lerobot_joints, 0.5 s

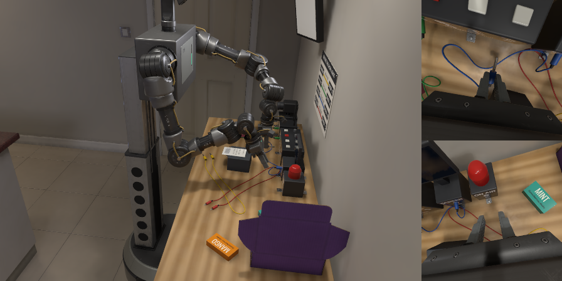R joints 10 3 -12 114 10 -95 0, 532 -210 151, 47 4 -88, 6 -100 -2, 30. L joints 72 7 -99 74 -74 -17 160, 526 68 86, 5 1 -100, 5 -100 -1, 13. Torso joints 932. Base. Camera 523 -1516 962, -16 86 -48, 98 19 2
{"right_j1.pos": 9.8, "right_j2.pos": 2.6, "right_j3.pos": -12.1, "right_j4.pos": 114.5, "right_j5.pos": 9.7, "right_j6.pos": -95.3, "right_j7.pos": 0.3, "right_grip.pos": 28, "left_j1.pos": 72.3, "left_j2.pos": 6.6, "left_j3.pos": -99.0, "left_j4.pos": 73.9, "left_j5.pos": -74.0, "left_j6.pos": -16.6, "left_j7.pos": 159.7, "left_grip.pos": 11, "t1.pos": 931.9, "forward.pos": 0.0, "left.pos": 0.0, "turn_left.pos": 0.0}

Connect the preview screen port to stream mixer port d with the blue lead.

{"right_j1.pos": 9.6, "right_j2.pos": 3.4, "right_j3.pos": -12.3, "right_j4.pos": 114.7, "right_j5.pos": 9.7, "right_j6.pos": -95.1, "right_j7.pos": 0.9, "right_grip.pos": 28, "left_j1.pos": 70.3, "left_j2.pos": 0.6, "left_j3.pos": -102.9, "left_j4.pos": 59.3, "left_j5.pos": -67.7, "left_j6.pos": -13.4, "left_j7.pos": 151.9, "left_grip.pos": 0, "t1.pos": 932.2, "forward.pos": 0.1, "left.pos": 0.0, "turn_left.pos": 0.0}
